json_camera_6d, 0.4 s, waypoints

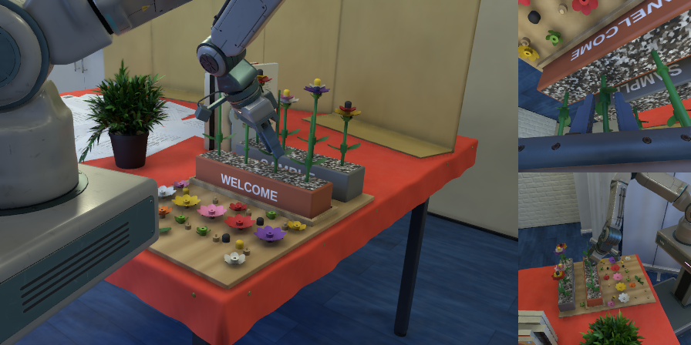R 30 -49 1049, 44 75 50, -39 -34 86, 26. Base. Camera 442, 4 -94 -34
{"arm": {"position": [0.030, -0.049, 1.049], "rotation": [-0.809, 0.569, -0.147, -0.392, -0.336, 0.856], "gripper": 0.026}, "base": [0.000, 0.000, 0.000]}

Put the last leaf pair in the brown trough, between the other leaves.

{"arm": {"position": [-0.028, -0.084, 1.000], "rotation": [-0.874, 0.485, 0.002, -0.186, -0.338, 0.922], "gripper": 0.026}, "base": [0.000, 0.000, 0.000]}
